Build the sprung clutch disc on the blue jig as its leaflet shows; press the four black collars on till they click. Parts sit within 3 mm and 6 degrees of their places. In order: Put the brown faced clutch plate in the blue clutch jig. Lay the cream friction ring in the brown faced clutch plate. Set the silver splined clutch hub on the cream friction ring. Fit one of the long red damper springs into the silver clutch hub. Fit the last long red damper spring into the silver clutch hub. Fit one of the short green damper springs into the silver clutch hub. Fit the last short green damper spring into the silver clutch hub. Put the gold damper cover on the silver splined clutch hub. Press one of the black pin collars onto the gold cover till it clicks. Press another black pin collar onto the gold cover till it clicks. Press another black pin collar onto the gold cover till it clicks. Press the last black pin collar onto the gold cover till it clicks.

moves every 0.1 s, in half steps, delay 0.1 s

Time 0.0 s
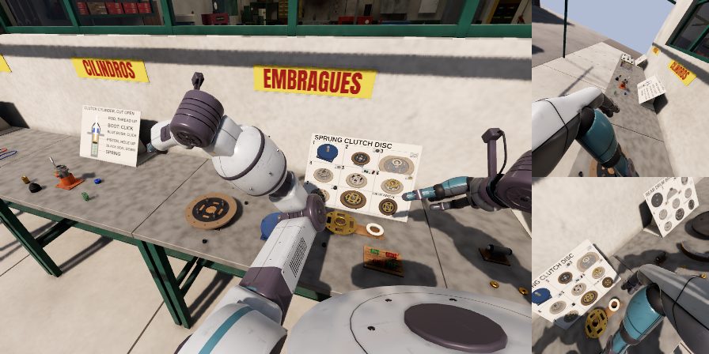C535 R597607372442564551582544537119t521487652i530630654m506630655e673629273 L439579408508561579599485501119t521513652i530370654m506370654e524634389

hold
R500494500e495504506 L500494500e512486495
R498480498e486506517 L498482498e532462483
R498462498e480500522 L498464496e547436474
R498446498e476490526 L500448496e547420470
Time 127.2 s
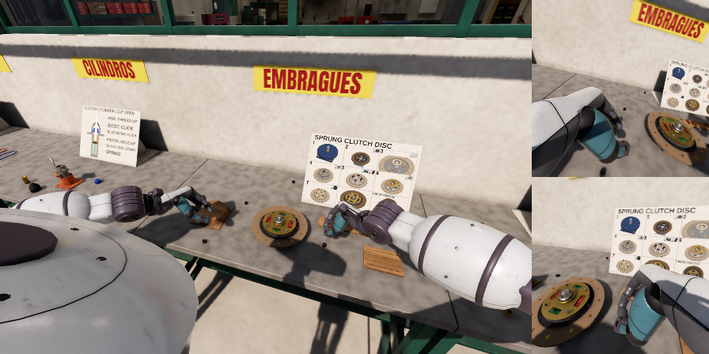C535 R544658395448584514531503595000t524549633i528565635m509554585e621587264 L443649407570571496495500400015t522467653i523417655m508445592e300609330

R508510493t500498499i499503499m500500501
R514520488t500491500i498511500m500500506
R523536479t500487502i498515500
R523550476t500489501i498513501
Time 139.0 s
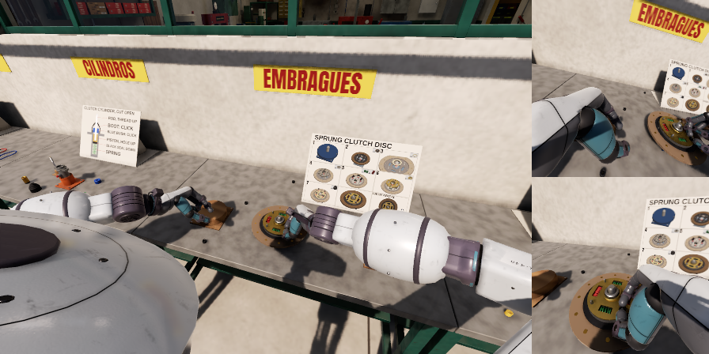C535 R511665400448585514531503595001t524542633i527572636m509556579e613590290 L443649407570571496495500400015t522467653i523417655m508445592e300609330

Rt501502500i500498499m500499503
R500496500m500499504
Rt501503499i500498499
Rt501502499m500499503
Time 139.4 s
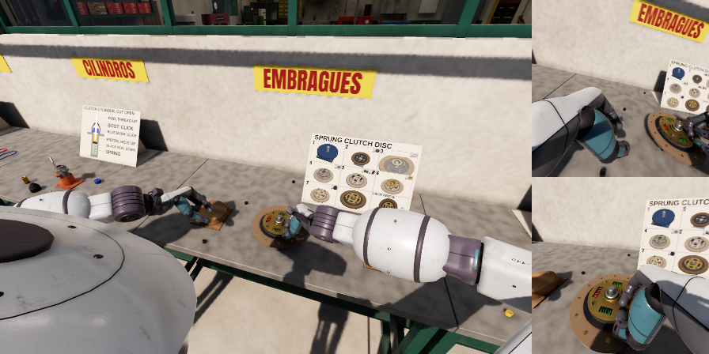C535 R511664400448584514531503595001t524542633i527571636m509555581e613589291 L443649407570571496495500400015t522467653i523417655m508445592e300609330

Ri500498499m500500501
Rt500501500i500499500m500500499
Rt500499500i500501500
hold
Rt500498500i500502500
Rt500497500i499505500m500500503
Rt500496500i499506500m500499507
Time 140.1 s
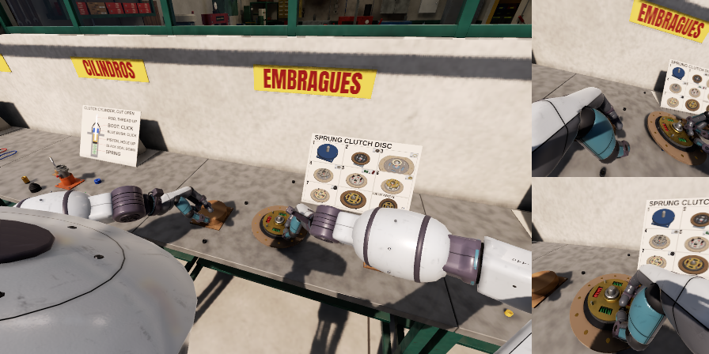C535 R511664400448584514531503595002t524541633i527572636m509555582e613589290 L443649407570571496495500400015t522466653i523417655m508445592e300609330

Rt500497500m500500507
Rm500500507
Rt501500500
hold
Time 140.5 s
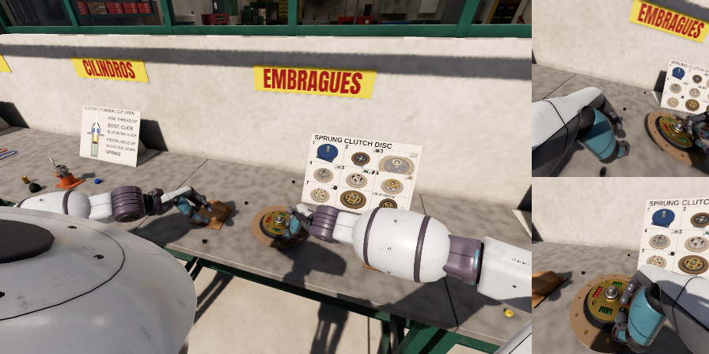C535 R511664400448584514531503595008t524538633i526578636m509554590e613589290 L443649407570571496495500400015t522467653i523417655m508445592e300609330

Rt500501500m499500501
hold
Rm500500501
Rm500500501
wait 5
R500490500t500498500i500502500
R500478500
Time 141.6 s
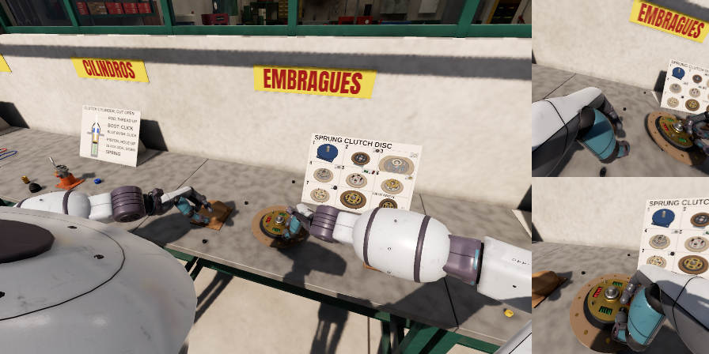C535 R511664400448584514531503595008t524538633i526578636m508554593e613589290 L443649407570571496495500400015t522467653i523417655m508445592e300609330

R499454503t500498500
R491440509500504500500e497466506
R472452536500512500500e476472545
R447482562500520500500i500500499e456486587
